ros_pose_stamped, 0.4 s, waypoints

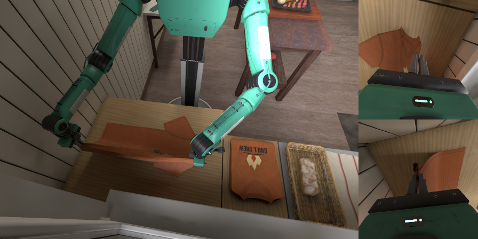R 703 -513 1012, 0 1 -100, -100 -1 0, 6. L 701 116 1012, 0 -1 -100, 100 0 0, 4. Base. Camera 980 77 1871, -50 -9 -86, -16 99 -1
right_pose: {position: {x: 0.7033, y: -0.5127, z: 1.0123}, orientation: {x: -0.710, y: 0.704, z: 0.003, w: 0.002}}
right_gripper: {position: 0.0060}
left_pose: {position: {x: 0.7011, y: 0.1160, z: 1.0117}, orientation: {x: 0.707, y: 0.707, z: -0.002, w: 0.002}}
left_gripper: {position: 0.0044}
base: {forward: 0.0000, left: 0.0000, turn_left: 0.000}

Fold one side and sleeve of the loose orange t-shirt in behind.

right_pose: {position: {x: 0.7045, y: -0.5121, z: 1.0174}, orientation: {x: -0.709, y: 0.705, z: 0.003, w: 0.001}}
right_gripper: {position: 0.0037}
left_pose: {position: {x: 0.7018, y: 0.1166, z: 1.0165}, orientation: {x: 0.707, y: 0.707, z: 0.002, w: 0.003}}
left_gripper: {position: 0.0033}
